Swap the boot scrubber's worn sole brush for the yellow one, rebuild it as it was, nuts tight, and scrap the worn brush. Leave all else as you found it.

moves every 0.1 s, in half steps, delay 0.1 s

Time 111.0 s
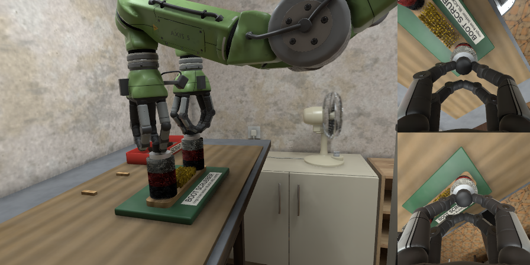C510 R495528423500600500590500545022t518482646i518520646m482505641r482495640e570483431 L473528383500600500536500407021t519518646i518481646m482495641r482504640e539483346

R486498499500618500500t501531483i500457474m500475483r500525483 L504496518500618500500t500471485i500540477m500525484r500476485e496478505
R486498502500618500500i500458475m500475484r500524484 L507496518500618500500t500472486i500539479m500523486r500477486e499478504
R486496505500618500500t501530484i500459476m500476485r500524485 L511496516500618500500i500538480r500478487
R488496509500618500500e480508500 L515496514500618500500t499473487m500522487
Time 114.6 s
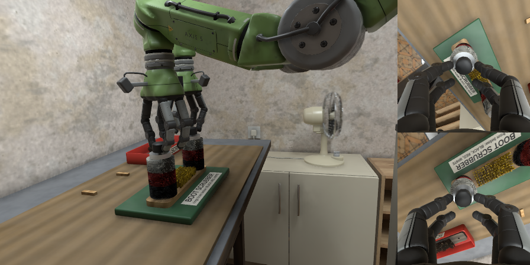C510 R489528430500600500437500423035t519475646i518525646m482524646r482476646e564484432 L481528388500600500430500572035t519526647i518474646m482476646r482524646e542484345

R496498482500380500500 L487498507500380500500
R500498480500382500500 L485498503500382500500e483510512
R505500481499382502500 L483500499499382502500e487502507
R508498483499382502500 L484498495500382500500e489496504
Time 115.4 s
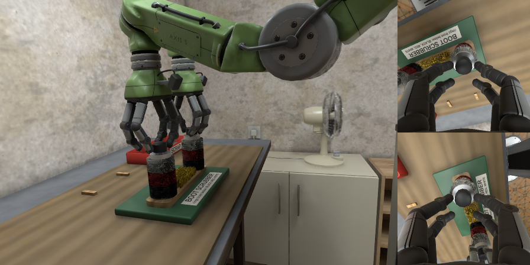C510 R491528423500600500587500450035t519475646i518525646m482525646r482475647e566476430 L474528387500600500441500419035t519526647i518474646m482475646r482525646e536488348

R520498497500380500500e516504502 L498498483499382502500e504500495
R519498502500382500500e516506502 L502500481499382502500e505500494
R521500506500382500500e516504502 L506500482500380500500e508500493
R518500509500382500500e516502502 L509500484500380500500e510502493
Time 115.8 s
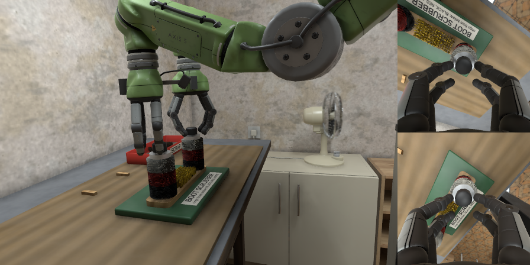C510 R494528423500600500594500534035t519475646i518525646m482525646r482475647e570477430 L473528383500600500524500403035t519526647i518474646m482475646r482525646e537488347

R516498512500380500500e513502503 L511498486500382500500e512500491
R512500514500380500500e510504503 L515498487500382500500e514500491
R509500514500382500500e508500503 L517498491500380500500e514504491
R505500516500382500500e503500502 L519500495500380500500e513508493
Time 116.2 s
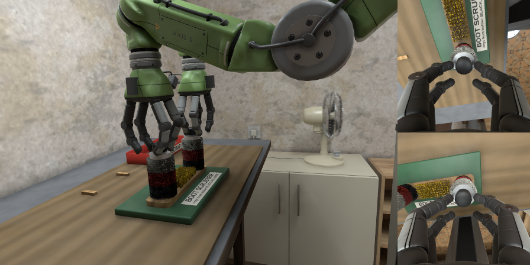C510 R497528425500600500535500594035t519475646i518525646m482525646r482475647e573477431 L476528381500600500590500455035t519526647i518474646m482475646r482525646e540488345

R502498517500388500500e502494501 L518500496500390500500
R501498511500428500500e502494501 L513500500500430500500
L506498499500472500500
R500498500500496500500
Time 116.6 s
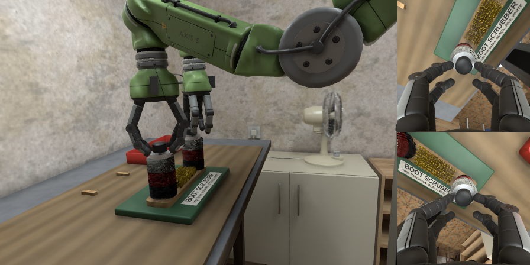C510 R497528428500600500472500596035t519475646i518525646m482525646r482475647e573477432 L478528380500600500598500518035t519526647i518474646m482475646r482525646e542490344

hold
hold
Rt500502500i500498500m500498500r500503500 L502500501499502502500t500497500i500502500m500502500r500498500
R503500500502502501500t500504500i500496500m500496500r500505500 L502500501499504502500t500495500i500504500m500504500r500495500
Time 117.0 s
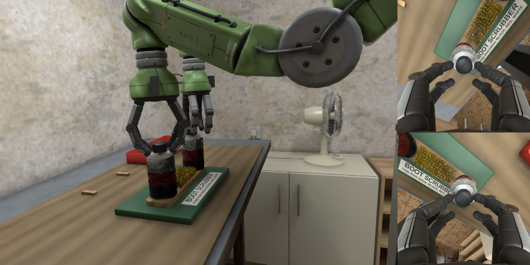C510 R497528428500600500471500596034t519475646i518525646m482525646r482475647e573477431 L478528380500600500598500518035t519525647i518474646m482475646r482525646e542490344

R503500500502504501500t500504500i500496500m500496500r500505500 L501498498500504500500t500495500i500504500m500504500
R504500498500506500500t500504500i500496500m500496500r500505500 L501498498500506500500t500495500i500504500m500504500r500495500
R502498497500510500500t500499500i500496500m500496500r500505500 L500498500500510500500t500501500i500504500m500504500r500495500
R502498497500522500500i500501500m500496500 L498500499500522500500i500499500m500504500
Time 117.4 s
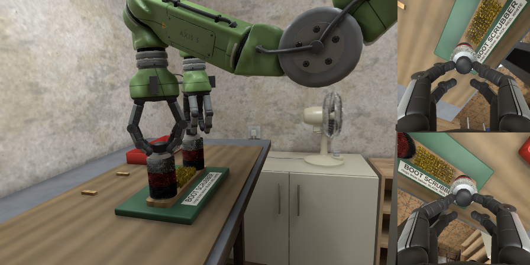C510 R497528428500600500475500597028t519479647i518522647m482521646r482481647e573477431 L478528380500600500599500514027t519521647i518478646m482480646r482520646e542490344

R502500491500558500500t500508498i500489497m500490497r500510497 L493500500500558500500t500483493i500522491m500521491r500480491
R502500484499594502500t500525490i500467484m500470485r500531484 L489500501500594500500t500467484i500541476m500539476r500461476
R499498482499612502500t500537479i500452467m500456468r500545466 L486498505500612500500t500459474i500552461m500545463r500455462
R496498482500618500500t500538476i500449461m500462469r500538468 L486496509500618500500t500462476i500551462m500535472r500464471
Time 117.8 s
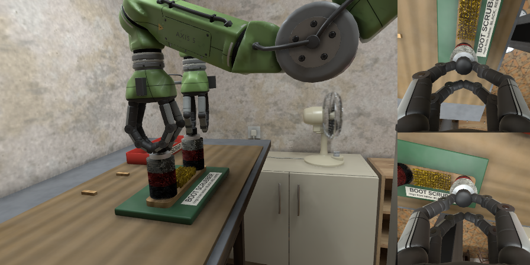C510 R497528426500600500524500597022t519481646i518519646m482506641r482496641e573479431 L476528380500600499594500466021t519518646i518481645m482495640r482505640e541488345

R492496484500618500500t500537478i500451465m500465474r500534473 L487496513502618501500t499463477i500550464m500534474r500466474
R490496487500618500500t500535480i500452468m500467477r500532476 L491496516502618501500t499464478i500548466m500533476r500467476
R487496490499618502500t499533481i500453469m500468478r500531477 L495494516500616500500t499464479i500548468m500532477r500468477e492472507
R486496495499618502500t499533482i500454471m500469479r500530478 L498494519500616500500t500465480i500547469m500532478r500469477e494470505
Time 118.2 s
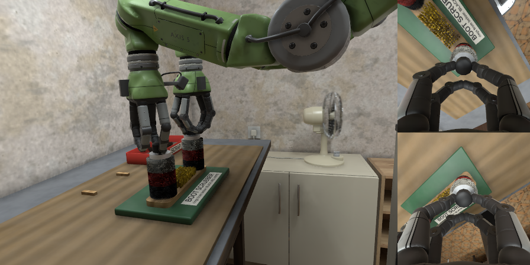C510 R495529423500600500589500546021t519482645i518519645m482505641r482496641e570484430 L473528383500600500536500407021t518518645i518481645m482495640r482504640e539485346

R484496498500618500500t500532482i500455472m500470480r500530479 L501496518502618501500t500466481i500546470m500531479r500470478
R484496501500618500500t501531483i500456473m500471481r500529480 L507494518502618501500t500467482i500544472m500529480r500471480
R486496505500618500500t501531484i500457474r500528481 L511494516500616500500t500468482i500543473m500528481r500472481
R488496509500618500500t500530484m500472482e480508500 L513496515500616500500t500469483i500543474m500527482r500473482
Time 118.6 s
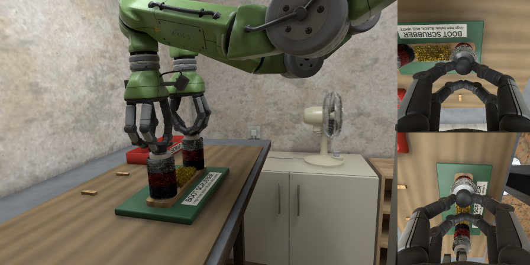C510 R491529423500600500593500462021t519482645i518519646m482505641r482496641e565487430 L473528387499600500452500412021t518518646i518481645m482495641r482504641e539480347

R491496511500618500500e488498503 L516496512500618500500t500470484i500542475m500527483
R493496512502618501500t500530485i500458476m500473483r500527482e490498503 L520496507500618500500i500541476m500526483r500474483e506494499
R496496515500618500500e492500504 L522496504498618499500e506504499
R499496517500618500500t500529485i500459476m500474483e495498504 L522496501498616499500t500471485m500526484e507506498
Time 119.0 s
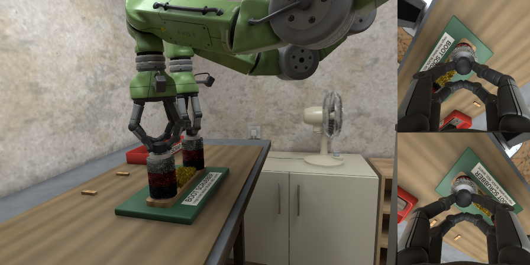C510 R489529426500600500532500405021t519482646i518519646m482505641r482496641e563488430 L476528389499600500402499478021t519518646i518481646m482495641r482504641e540477346

R502496517500618500500i500460477m500474484r500526483e499496504 L521496496500618500500m500525484r500475484e509502494
R508496516500618500500t500528486i500461478m500476485r500525484e502498504 L520496493500618500500i500540477e512500491
R512496514500620500500t500527487m500476486r500524485e505500504 L519496489500618500500e512500491
R513496513500620500500i500462479m500477486e508500503 L515496487500618500500e512500491
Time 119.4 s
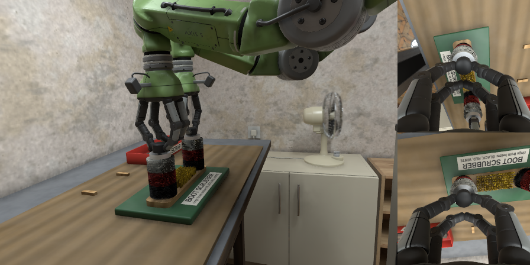C510 R489529429500600500449499414021t519482646i518519646m482506641r482496641e563488431 L480528388500600500420500560021t519518646i518481646m482495641r482505641e543478345

R516496509500618500500e510498503 L512496481500618500500e510500493
R518496506500618500500t500526488i500463480m500478487r500523486e513498503 L507496480499616502500t499472486i500539478m500524485r500476485e508502493
R519496502500618500500e514498501 L505496481499618502500e506502495
R520498500498618499500i500464481r500522487e513502500 L500496480499618502500e504498495
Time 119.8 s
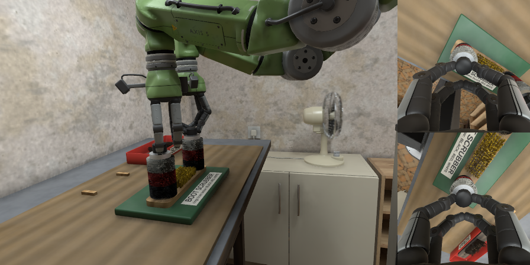C510 R492529431499600500401500483021t519482646i518519646m482506642r482496642e566489432 L482528385500600500492500600021t518518646i518481646m482495641r482505641e545478343

R519498495498618499500t500525488m500479488e510508500 L496496482500618500500e501498498
R518498493500610500500i500465482m500480488r500521487 L495496484500610500500e498494499
R512496494500572500500t500524489i500466483m500480489r500520488 L496496489500570500500e500494500
Rm500481489 L499496494499528502500i500538479m500523486r500477486
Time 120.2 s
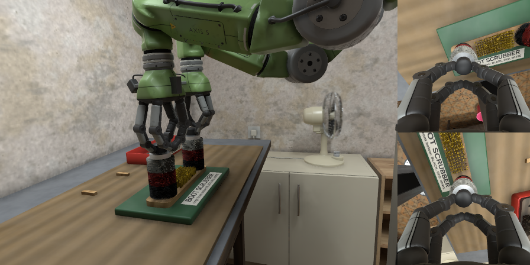C510 R496529430500600500419500559021t519482646i518519646m482506642r482496642e568491432 L481529382500600500566500575021t518518646i518481646m482495641r482505641e546478342

hold
Lt501472486
Rt500518493i500474489m500485493r500515492 Lt500479491i500530486m500518490r500482490
Rt500506498i500490497m500495498r500505498 L501496498502496501500t500493497i500511496m500506497r500494497
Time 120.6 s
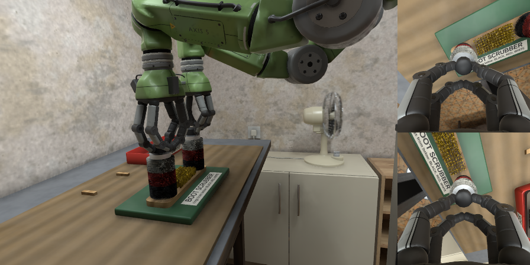C510 R496529430500600500422500563022t519482646i518519646m482506642r482496642e569491432 L481528382500600500571500571021t519518646i518481646m482495641r482505641e546477342

R503498500500498500500t500499500i500501500m500501500r500499500 Lt499500500i500499500m500499500r500501500
R503498500500496500500t500499500 L503496500500494500500t500501500
R500498500500486500500t500499500i500501500m500501500r500499500 L504498501500484500500t500501500i500498500m500499500r500501500
R495498504500446500500t500498500i500501500m500502500r500498500 L508498506500446500500t500501500i500498500m500499500r500501500
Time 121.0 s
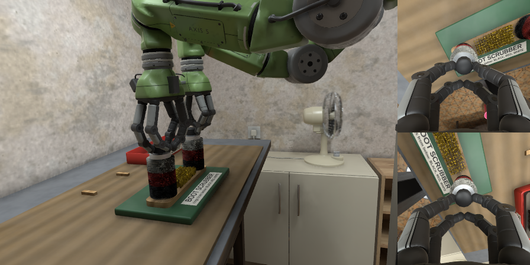C510 R496528430500600500421500561026t519479647i518522647m482508642r482494642e569491432 L481528382500600500568500573026t518521647i518479646m482493642r482507642e546477342

R488498506500406500500t500495500i500505500m500508501r500492501 L509498512500406500500t500504499i500495500m500492501r500508501
R485500503500386500500t500494500i500506500m500513503r500486503 L508498516500386500500t500505500i500495500m500487503r500513503
R484500501499382502500t500496500i500504500m500513503r500486503 L504500518500382500500t500505500i500497500m500487504r500514504
R485498496499382502500t499500500i500500499m500510503r500489503 L501500518500380500500t500501500i500500501m500490503r500511503
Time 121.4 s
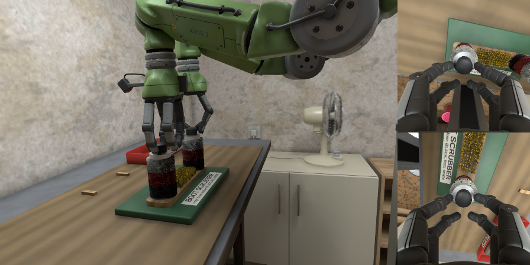C510 R493528431500600500400500499037t519474647i518526647m482517644r482484644e567488432 L482528384500600500508500600036t518526646i518474646m482483644r482516644e545481343

R485498493502382501500t500502500i500499500 L497500518500380500500i500501500m500494502
R487498490502382501500i500499500m500503501e491472498 L493498515500382500500i500501500m500496501
R490498487500380500500r500498500 L490498513500382500500r500502501
R495498484500382500500m500501500 L488498509500382500500
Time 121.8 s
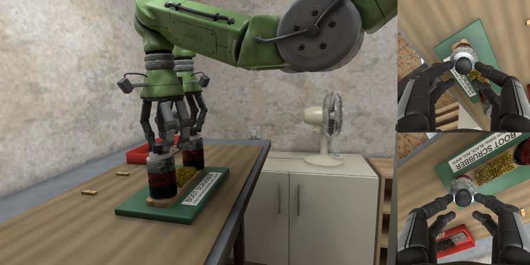C510 R489528430500600500436500423035t519475647i518526647m482524647r482476647e565484432 L480528388500600500429500570036t518526646i518475647m482476646r482524646e542485345

R496500482500382500500 L488500506500382500500
R500498480499382502500 L485498503500380500500e486506509
R503498482499382502500 L483498499500380500500e487500507
R508498483502382501500 L486500495500382500500e489498504
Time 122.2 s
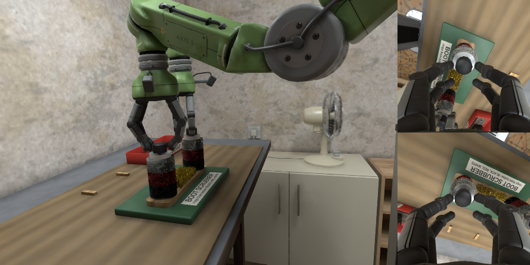C510 R489528426500600500518500402035t519475647i518526647m482525647r482475646e564479431 L477528389500600500400500491036t518526646i518475647m482475646r482525647e538488348

R512500484502382501500 L486498492499382502500e490500503
R515500487500382500500 L489498489499382502500e494502501
R519498489500382500500e513498500 L491498486500382500500e496502499
R518498493500382500500e514508501 L495498484502380501500e500500497
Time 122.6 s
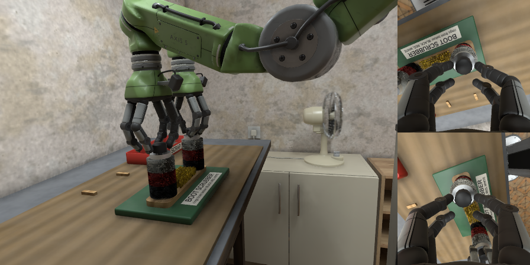C510 R491528423500600500586500450035t519475647i518526647m482525647r482475646e566475430 L474528387500600500442500418036t518526646i518475647m482475647r482525647e537488348

R520498497500382500500e516510502 L498498483500380500500e502498494
R520498500500382500500e516504502 L502500481500382500500e505500494
R520500503500380500500e518504503 L506500482500382500500e508502493
R518500509500380500500e515504504 L509498484500382500500e512502491
